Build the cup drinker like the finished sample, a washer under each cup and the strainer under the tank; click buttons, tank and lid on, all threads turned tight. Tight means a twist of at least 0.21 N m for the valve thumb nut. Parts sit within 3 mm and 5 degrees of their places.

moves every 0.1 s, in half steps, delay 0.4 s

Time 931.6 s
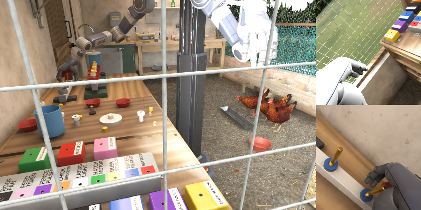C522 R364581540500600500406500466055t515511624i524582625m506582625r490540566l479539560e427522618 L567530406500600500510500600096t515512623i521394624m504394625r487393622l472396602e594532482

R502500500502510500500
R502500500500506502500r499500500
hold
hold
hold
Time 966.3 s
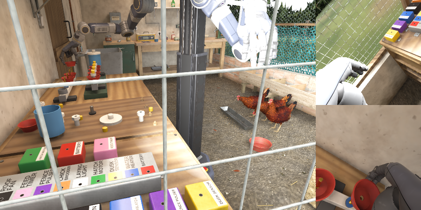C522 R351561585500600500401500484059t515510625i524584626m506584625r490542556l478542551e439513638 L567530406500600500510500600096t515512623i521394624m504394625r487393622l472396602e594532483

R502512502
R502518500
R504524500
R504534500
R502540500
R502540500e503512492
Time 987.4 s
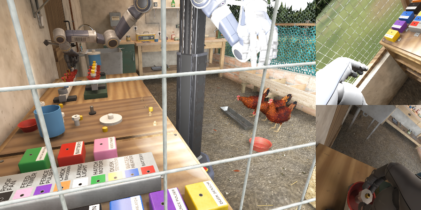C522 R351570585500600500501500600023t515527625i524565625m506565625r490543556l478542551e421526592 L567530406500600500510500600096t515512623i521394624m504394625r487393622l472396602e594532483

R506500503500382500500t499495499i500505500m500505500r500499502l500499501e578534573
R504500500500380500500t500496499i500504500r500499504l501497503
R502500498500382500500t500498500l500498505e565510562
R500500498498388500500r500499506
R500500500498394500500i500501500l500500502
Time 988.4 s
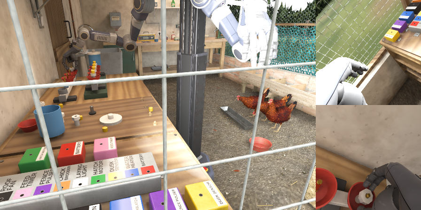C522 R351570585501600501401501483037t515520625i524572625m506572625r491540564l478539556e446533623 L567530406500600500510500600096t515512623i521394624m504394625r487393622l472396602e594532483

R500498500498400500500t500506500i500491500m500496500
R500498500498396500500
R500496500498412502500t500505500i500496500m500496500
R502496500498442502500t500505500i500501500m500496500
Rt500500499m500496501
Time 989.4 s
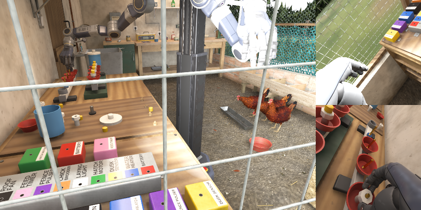C522 R351570585500600499504499400026t516526625i524567625m506566626r490540566l479539559e422513620 L567530406500600500510500600096t515512623i521394624m504394625r487393622l472396602e594532483

R500498500500602500500t503508498i499495499r500500497e569558496
R500498500500598500500t503510497i499494498m500496498l500500498
R502498500500596502500t503511497i499493498m500495498r499500497l500500498
R502498500500598500500t503512497l500500498
R500498500500600500500r500501497l500501498
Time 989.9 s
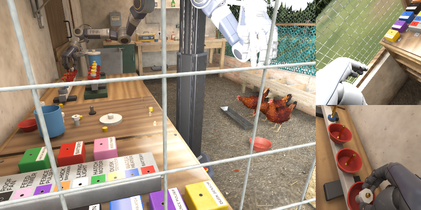C522 R351570585501600500426501433023t514528624i524566625m506567625r491540562l479540555e442528626 L567530406500600500510500600096t515512623i521394624m504394625r487393622l472396602e594532483

R500498500502604500500l500501498e477516451
R502498502502612500500r500501498
R500498502500618498500e436488442
R500498502500620498500r499501499l500501499
R500498502502620498500
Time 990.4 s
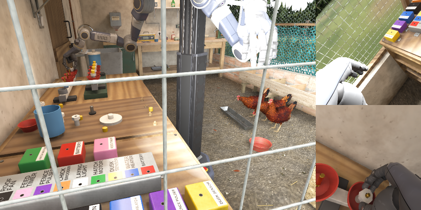C522 R351570585500600499402501520023t515528624i524566625m506566625r490541558l479541552e445537615 L567530406500600500510500600096t515512623i521394624m504394625r487393622l472396602e594532482

R500498502502620498500e414452424
R502496502502604498500t502508498i499496499m500498499
R502496502502560498500t501502500i500499500m500499500
R502498502500508498500t500499500i500501500m500501500
R502498502500446498500t501498500i500503500m500502500
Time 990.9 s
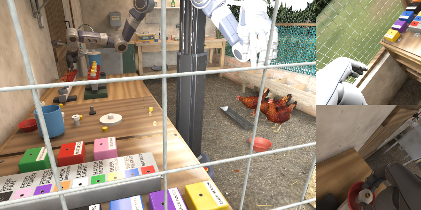C522 R351570585500600499464501593022t515528624i524565625m506566624r490541556l478542551e426530597 L567530406500600500510500600096t515512623i521394624m504394625r487393622l472396602e594532483

R504498502500400500500t501497500i500504500m500504500e561540567
R504500502500384500500t500496500i500506500m500505500r500499501l500499501
R504500500500382498500t499496500r500500503l500500503
R502500498500382498500r500499504l500499504e573524563
R500500500498384500500t500499500r500499507
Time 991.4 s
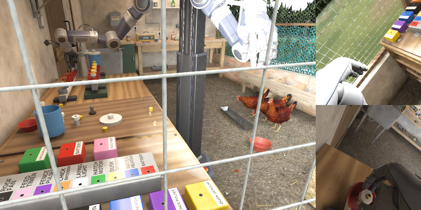C522 R351570585500600500462500592029t516524624i524568625m506568625r490542556l478542551e428532600 L567530406500600500510500600096t515512623i521394624m504394625r487393622l472396602e594532483

R502500500498388502500m500501501l501498505e546496556
R502500502498394502500r500500504l501498503
R502500504498398500500l501499503
R500500502498400500500r500500501
R500500502498402500500
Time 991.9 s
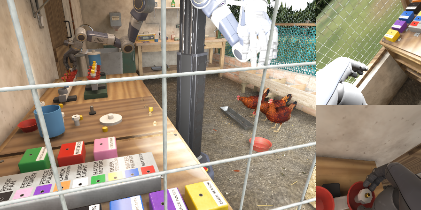C522 R351570585501600500400501508037t515521624i524572625m506572625r490540564l478540556e446537617 L567530406500600500510500600096t515512623i521394624m504394625r487393622l472396602e594532482

R500498502498402500500l500500501
R500498502498400500500t500505500i500496500m500494500
R500498502498396500500
R500496500498396500500t500505500i500496500m500494500
R500496498498422502500t500505500i500496500m500499499
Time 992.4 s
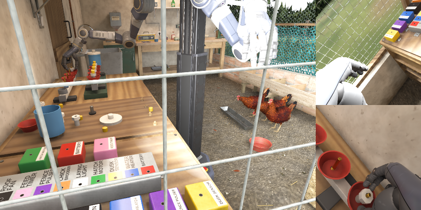C522 R352570585501600501428501431037t515521624i524572625m506573626r490540566l479539559e440527626 L567530406500600500510500600096t515512623i521394624m504394625r487393622l472396602e594532483

R502496500498456502500t500504500i500496500
R504498502500492500500t500502499i499500500m500499499e490488499
R502498502502522500500t500506498i499499499m500496499l500500499
R502500502502562500500t500511497i499497499m500494499r500500497l501500497
R502500500500594500500t501513497i500494499m500493499
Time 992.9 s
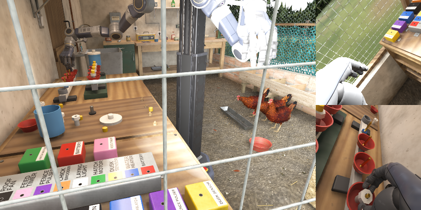C522 R351570585500600499503499400026t515526625i524567625m506567625r490540566l479539560e421513618 L567530406500600500510500600096t515512623i521394624m504394625r487393622l472396602e594532483

R504498500500606500500t501508498i500497499m500496499r500500497l501501497e591574517
R502498500500606500500t501508498m500495498r500500497l501501497
R500498500500604500500t502509498i499496499m500494498
R502498500500600500500t502511498r500500497l500500498
R502498500500600500500t502512497i499495499m499494498r500501497l500500498
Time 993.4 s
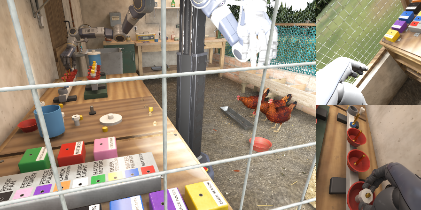C522 R351570585501600500456501410023t515528624i524566625m506566625r490540563l479539557e437525625 L567530406500600500510500600096t515512623i521394624m504394625r487393622l472396602e594532483

R502498500500602500500m499493498l500500498
R500498500500604500500t502511497r500501498l500501498
R500498502502608500500r500501498e464506449
R502498502502614498500
R500498502502620498500e424476443
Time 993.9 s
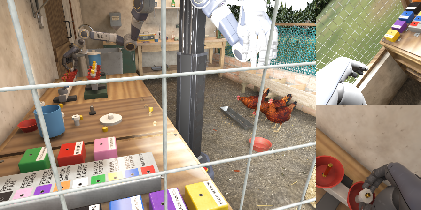C522 R351570585501600499400501495023t515528624i524566625m506566625r490540558l479540553e447537617 L567530406500600500510500600096t515512623i521394624m504394625r487393622l472396602e594532482

R500498502502620498500r500502499l500501499
R502498502500620500500
R502498502500614498500e422446427
R502496500502574498500
R502496500500528498500
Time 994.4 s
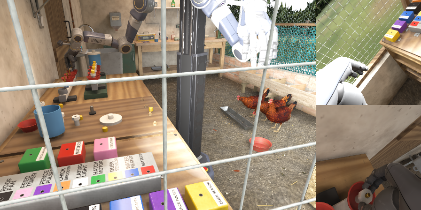C522 R351570585500600499439501579023t516527624i524565625m506565625r490541557l478541551e432534602 L567530406500600500510500600096t515512623i521394624m504394625r487393622l472396602e594532483

Rt501510498i500498500m500496498
Rt501508498
Rr499500500
hold
R502498502500502500500t500504499i500499499m500498499
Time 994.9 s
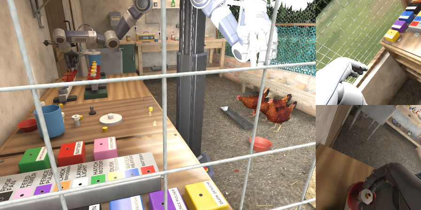C522 R351570585500600500501500600023t515527624i524565625m506565625r490543556l478542551e422527592 L567530406500600500510500600096t515512623i521394624m504394625r487393622l472396602e594532483

Rt500501500i500499500m500499500r501500500
R502498502500480500500t500499500i500501500m500501500
R502498502500432500500t500498500i500503500m500503500
R504498502500396500500t500496500i500505500m500504500e569546568
R504500502500384500500t500495500i500506500m500506500r500499502l500499501
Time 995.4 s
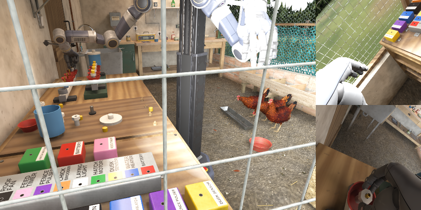C522 R351570585500600500501500600024t515526624i524566625m506565625r490543556l478542551e421527591 L567530406500600500510500600096t515512623i521394624m504394625r487393622l472396602e594532483

R504502500500382500500r499499504l500499503e579534567
R502500498500380500500t500498500l501498506
R500500500498384500500r500499506l500499504
R500500500498392502500r500499505e540496551
R502500500498396502500r500499505l500500502
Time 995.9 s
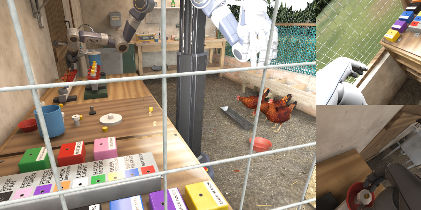C522 R352570585501600500416501555037t515520624i524573625m506572625r490542559l478541553e438537607 L567530406500600500510500600096t515512623i521394624m504394625r487393622l472396602e594532483

R502500504498398500500t500501500r500500502
R500500504498400500500t500502500i500499500m501499500r500500502l501499503
R500500504498400500500t500505500i500491500m501495500
R500498502498400500500t500505500m500495500
R500496500498412500500t500505500i500495500m500495500
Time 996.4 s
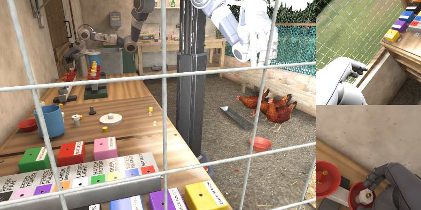C522 R352570585501600501406501467037t515520624i524573625m506573625r490540565l478540557e447535621 L567530406500600500510500600096t515512623i521394624m504394625r487393622l472396602e594532483

R500496500498440500500t500504500i499500500m500495500
R502498502498472500500t499504500
R502498502498502500500t499504499i499497499m500499499r500500499
R502498500500534500500t500508497i500494498m500497498r500500497l500501498
R502500500502572500500t500512496i500492498m499495497l501500497e555548494
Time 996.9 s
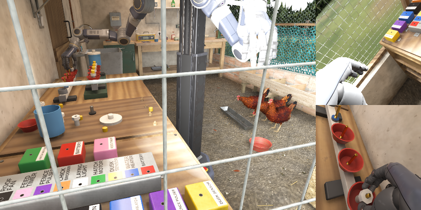C522 R351570585501600500461500408025t516526625i524567626m506566626r490541566l479539559e434523624 L567530406500600500510500600096t515512623i521394624m504394625r487393622l472396602e594532482

R502498502500596500500t501508498i500496500m500496499r500500497l501500497
R502496502500600502500t502508498r500500497l501501498
R502498502500598500500t502509498i499495499m500495499r500500497l500500498
R502498502500600500500t502511498i498494498m499494498r500500497l500500498
R500498502500602500500r500500497l500500498
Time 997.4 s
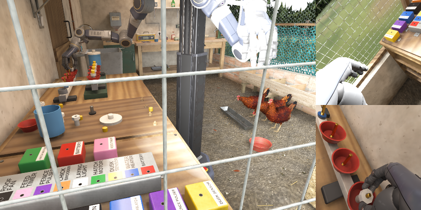C522 R351570585501600500424501435023t514528624i524565625m506566625r490540563l479539556e443531622 L567530406500600500510500600096t515512623i521394624m504394625r487393622l472396602e594532483

R502498502500608498500t502511497l500501498e475510453
R502498502502614498500m500495498r500501497l500501498
R500498502502618500500i499493498
R502498504502618500500e420470444
R502498504502618500500r499501499l500501499
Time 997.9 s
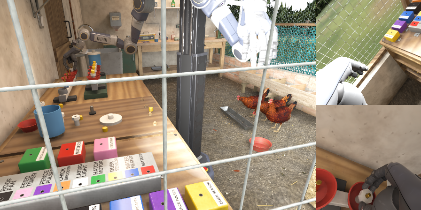C522 R351570585501600499406501535022t515528624i524566625m506566625r490540559l479540553e446539611 L567530406500600500510500600096t515512623i521394624m504394625r487393622l472396602e594532483

R502498504500620500500
R502496502500598500500t501507498i500497499m500498499
R502496500500550498500t500501500i500501500m500501500r501499500l500499501
R502496502500492500500t500499500i500502500m500502500
R504498504500434500500t500498500i500503500m500502500e541530549
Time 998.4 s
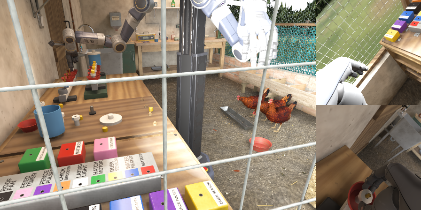C522 R351570585500600499479500598023t515527624i524564625m506565625r490542556l478541551e426531594 L567530406500600500510500600096t515512623i521394624m504394625r487393622l472396602e594532483

R504498504500396500500t500497500i500504500m500503500
R504500500498382500500t500496500i500505500m500505500r500500502l501500501
R502500500498380500500t500496500i500504500l500500503e581538564
R500500500500380502500t500498500r499499505l500499503
R500500500500382502500e560512553
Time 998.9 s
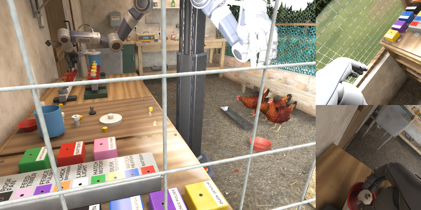C522 R351570585501600500459500591029t516524624i524568625m506568625r491541557l478540552e430534598 L567530406500600500510500600096t515512623i521394624m504394625r487393622l472396602e594532483

R502500498500390502500m500501500l501498503
R502498500498396502500r500500502l501499503
R500498502498396500500r500500502e494468552
R500498504498396500500t500502500i500498500m500498500r500500504l500501503
R500500502498398502500t500505500i500496500m500490500
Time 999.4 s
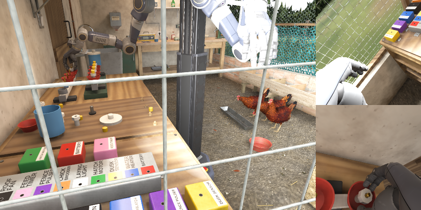C522 R352570585501600501400501505036t515521624i524572625m506572625r490540562l478539556e447539613 L567530406500600500510500600096t515512623i521394624m504394625r487393622l472396602e594532482

R500500502498398502500i500496500m500494500
R500496502496414500500t499504500i500496500m500496500
R502496500498442500500t499503500i500496500m500501500
Rt500503500i500496500
R504498500500506500500t500502500i499500500m500498500r500500499
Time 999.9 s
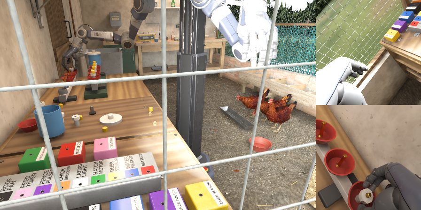C522 R351571585500600501440501420028t516525624i524569625m506567625r490540566l479539560e439528623 L567530406500600500510500600096t515512623i521394624m504394625r487393622l472396602e594532482

R502498502500540500500t500507498i499498499m500496499r500501498l500500498e529520507
R502500502500574500500t501511497i499496499m500493498r500500497l501500497
R502500502500594500500t501507498i500497499m500496498r500500497
R502498500500600500500i500496499r500500497l501501497
R502498500500600500500t501508498m500495498r500500497
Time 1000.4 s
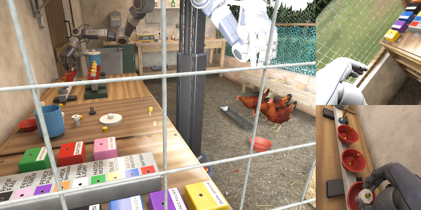C522 R351570585501600500444501417024t515528624i523566625m506566625r490540565l478539559e436526623 L567530406500600500510500600096t515512623i521394624m504394625r487393622l472396602e594532483

R500498500500600500500t502509498i499495499r500500497l500500498
R500498500500602500500t502510498r500500497l500500498e497522457
R502498502500608500500t502511497i499494498m500493498l500500498
R502498502502614500500r500501497l500501498e451496450
R500498502502618498500t502511497l500501498
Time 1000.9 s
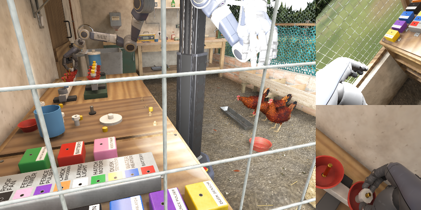C522 R351570585501600500401501487023t514528624i524566625m506566625r490540561l479540555e448538616 L567530406500600500510500600096t515512623i521394624m504394625r487393622l472396602e594532482

R500498502502620498500
R502498502502620500500e415458434
R502498502502618500500t502512497i499495499r500501499l500501499
R502496502500592500500
R502496500500544500500
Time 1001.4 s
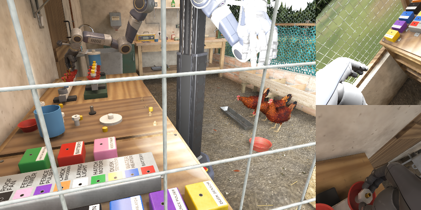C522 R351570585501600499441501580022t515527624i524565624m506565625r490541557l478541552e434536602 L567530406500600500510500600096t515512623i521394624m504394625r487393622l472396602e594532483

Rt502510498i499496500m499496499r499502499
Rt502508499i499497500
R502498502500500500500m500496499
R502498502t502509498i499496499
Rt501505499i500498499m500498499
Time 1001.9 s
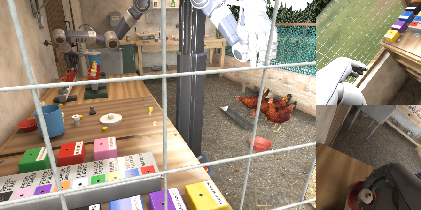C522 R351570585500600500501500600023t515527624i524565625m506565625r490543556l478542551e422528591 L567530406500600500510500600096t515512623i521394624m504394625r487393622l472396602e594532483

R502498502500502500500t500500499i501500500m499500500
R502498502500494500500t500498500i500502500m500502500
R502498502500478500500t500498500i500503500m500503500
R502500502498450500500t500497500i499504500m500504500
R502500502498416500500t500495500i500506500m500506500r500499502l500499501e554536557
R502500502500394500500t500497500r501496504l501498505
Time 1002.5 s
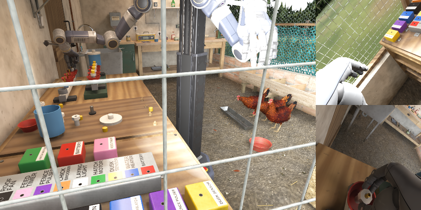C522 R351570585500600500499500600026t515525624i524566626m506566626r490543556l478542551e422528591 L567530406500600500510500600096t515512623i521394624m504394625r487393622l472396602e594532483

R502500500500386500500t500498500r500499505l500499503
R502500500500384500500r500499503l501499505e574528559
R502500500500386502500r500501504l501499504
R502500500498388502500r500501504e548502552
R502498502498392500500r500501503l500500502
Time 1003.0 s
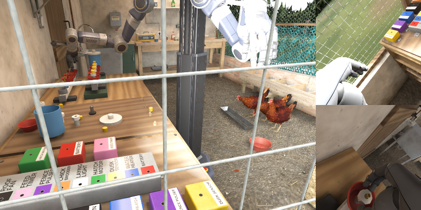C522 R351570585501600500429501570037t515521624i524573625m506573626r490540560l478540554e437537604 L567530406500600500510500600096t515512623i521394624m504394625r487393622l472396602e594532483

R500498504500406502500t500507500i500493500m500493500r500499503l500500502
R498498504498434502500t500512500i500488500m500488500
R500500502498458500500t500511500i500487500m500487500
R502498502500474500500t500502500i500494500m500499500
R502500502500484500500t500513496i498495498m500494497r500500499l500500499e495490511
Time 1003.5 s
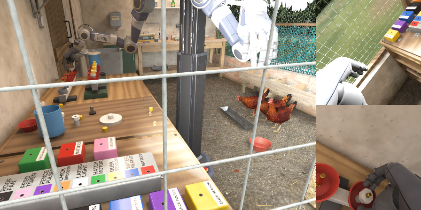C522 R352570585500600501403500477034t515522624i524572626m506571626r490541565l479539559e448537618 L567530406500600500510500600096t515512623i521394624m504394625r487393622l472396602e594532483

Rt502529489i497488495m500487493r500500497l500500497
R502500502498514500500t504541481i497480492m499480490l501500497
R502500502500554500500t504540481i497480492r500500497
R502500500500588498500t504540481i496478492m500479490r500500497l501501498
R500498502500600500500r500500497l501500498
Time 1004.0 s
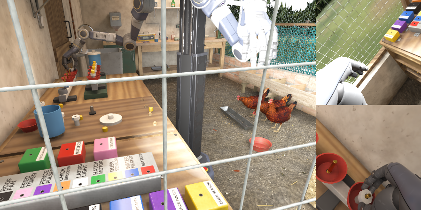C522 R351570585500600500411500454022t516528624i524564626m506564626r490540565l478539559e446534621 L567530406500600500510500600096t515512623i521394624m504394625r487393622l472396602e594532483

R500498502500602500500i496478491r500500497l500500498e475510457
R502500502500602500500r500500497l500500498
R502500502500602500500
R502498502502602498500r500501498l500501498e431474452
R502498502502602498500
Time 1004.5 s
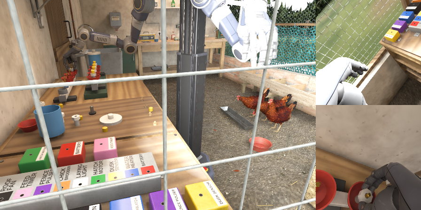C522 R351570585500600499404501527020t516529624i524564626m507564625r490540560l479540555e445539612 L567530405500600500510500600096t515512623i521394624m504394625r487393622l472396602e594532482

R502498502500602500500
R502498502500588500500t504541480r499501499l500501498
R504498502500554500500
R504498502500528500500
R506498503500518500500i498479492r500501499
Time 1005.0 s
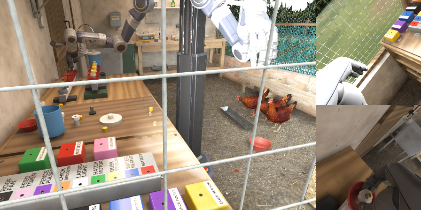C522 R351570585500600500475500597021t515528624i523564626m507564626r491541558l479541552e428533597 L567530406500600500510500600096t515512623i521394624m504394625r487393622l472396602e594532483

R506498503500516500500
R504498502498518500500t509541480m497478489r500501499
R504498502498518500500
R506498503500516500500t511541480i495482492
R506498503500516500500
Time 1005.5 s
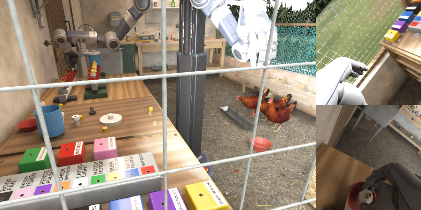C522 R351570585500600500500500600020t511529624i526562625m508565626r490542556l478542551e422528590 L567530406500600500510500600096t515512623i521394624m504394625r487393622l472396602e594532483

R506498503500518500500
R506498503498518500500t511541480
R506498503498516500500
R504498502500516500500
R504498502500518500500
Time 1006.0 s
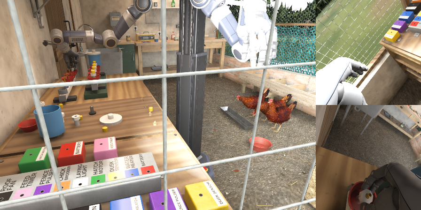C522 R351570585500600501515500599020t512529624i525563625m506565626r490543556l478542551e419525587 L567530406500600500510500600096t515512623i521394624m504394625r487393622l472396602e594532483

R504498502498518500500t513541480i496481493
R504498502498518500500
R504498502500518500500
R504498500500518500500
R506498501498518500500
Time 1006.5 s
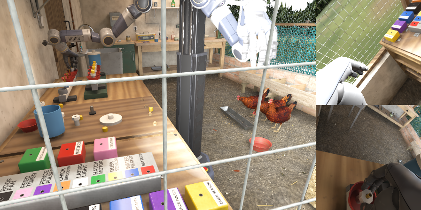C522 R351570585500600500530500595020t511529624i525562625m506565626r490543556l478542551e417522584 L567530406500600500510500600096t515512623i521394624m504394625r487393622l472396602e594532483

R506498501498518500500
R506498501500516500500
hold
Rt512541480i495480492
hold
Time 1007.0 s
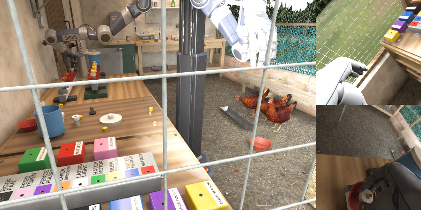C522 R351570585501600500546499589019t514529624i526562625m505565626r490543556l478542551e413517581 L567530406500600500510500600096t515512623i521394624m504394625r487393622l472396602e594532483

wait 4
Rt512540479i493480491m500477488
hold
hold
R498498502498502502500t506527490i496486495m495485494
R498498504498500502500t500505499i500497499m497498499
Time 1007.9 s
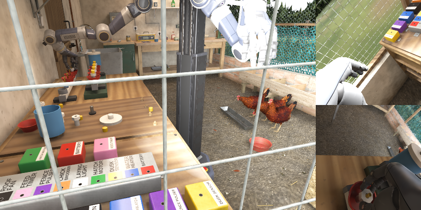C522 R351570585501600501548499588019t514529624i527562625m506565626r490543556l478542551e413516581 L567530406500600500510500600096t515512623i521394624m504394625r487393622l472396602e594532483

R500498502500486502500t499499500i501500500m499501500
R502498502500472500500t500498500i501502500m501503500e516524522
R502498502500466500500t500497500i500503500m501503500
R502500502500464500500t500512498i497494499m497494498r500498510l501497509
R502500502500464500500t502532490i495483495m496484494r500498508l501498507
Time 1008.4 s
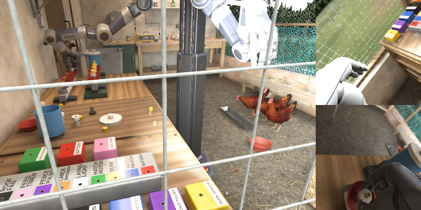C522 R352570585500600500547500588023t515527625i526564626m509566626r490543556l478542551e414518582 L567530406500600500510500600096t515512623i521394624m504394625r487393622l472396602e594532483

R502500502500464500500t505545478i495475490m497477489r500500503l500500503
R504500500500472500500t504540481i496478491m499481491r500500497l500500498
R504500500500482500500t504544477i495477490m498479490r500500497l501500498
R502500502500490500500t504547474i493475489m497477489r500500497l501501498
Rt504548472i493473488m499476488l501501498
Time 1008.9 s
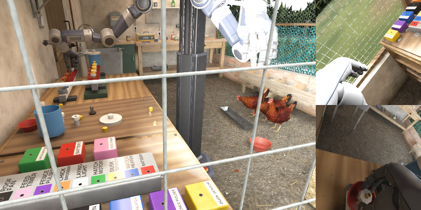C522 R351570585500600500516500599021t516528625i525564626m506565625r490541564l479539557e420525588 L567530406500600500510500600096t515512623i521394624m504394625r487393622l472396602e594532483

Rr500501497l500500498
R504498504500502500500l500500498
R504498504500508500500t503546472i490473487r500501498
R504498504500514500500
R504498504500516500500t503546473r500501499l500501499
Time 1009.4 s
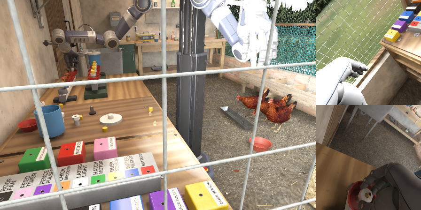C522 R352570584500600500504500600016t517531624i529563625m500560624r490541559l479540554e421527590 L567530406500600500510500600096t515512623i521394624m504394625r487393622l472396602e594532483

R506498505500518500500i492471487m506479488
R506500505500518500500
R506500505498518500500
R506498505498518500500
R504498504500518498500
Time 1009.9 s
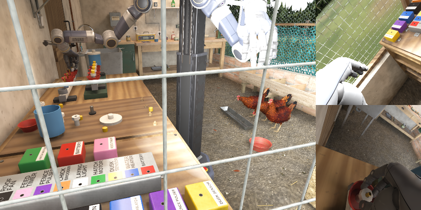C522 R351570584500600500514500599016t515531624i527563625m500561624r490543557l478541551e420525588 L567530406500600500510500600096t515512623i521394624m504394625r487393622l472396602e594532483

R506500505500520498500t506546473i491472486m503477487r499501499
R506498505500520500500
R506498505500518500500
R506500505500518500500i492471486m500476488
R506500505500518500500
